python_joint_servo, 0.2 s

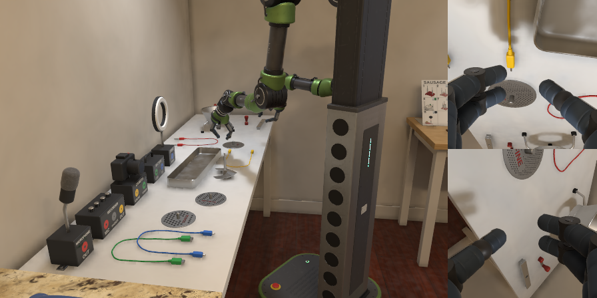R joints -3 -10 105 -10 -88 -14, 508 -211 164, 70 7 -71, 66 33 68, 30, tips 0 -24 145, 12 23 146, -12 23 146. L joints -19 4 81 -26 -46 -108, 563 51 109, 20 -34 -92, 84 54 -1, 31, tips 0 25 146, 12 -23 146, -12 -23 146. Torso joints 816. Base. Camera -756 1328 653, 68 -66 -32, -70 -71 -3
right.servo_j([-0.058, -0.175, 1.826, -0.171, -1.544, -0.246])
right.gripper.move(0.030)
right.move_thumb(0.000, -0.024, 0.145)
right.move_index(0.012, 0.023, 0.146)
right.move_middle(-0.012, 0.023, 0.146)
left.servo_j([-0.338, 0.063, 1.413, -0.453, -0.803, -1.882])
left.gripper.move(0.031)
left.move_thumb(0.000, 0.025, 0.146)
left.move_index(0.012, -0.023, 0.146)
left.move_middle(-0.012, -0.023, 0.146)
torso.move(0.816)
base.move(0.000, 0.000, 0.000)

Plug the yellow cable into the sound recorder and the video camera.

right.servo_j([-0.143, -0.192, 1.808, -0.157, -1.524, -0.217])
right.gripper.move(0.031)
right.move_thumb(0.000, -0.025, 0.145)
right.move_index(0.012, 0.023, 0.147)
right.move_middle(-0.012, 0.023, 0.147)
left.servo_j([-0.512, 0.206, 1.228, -0.695, -1.072, -1.713])
left.move_middle(-0.012, -0.022, 0.146)
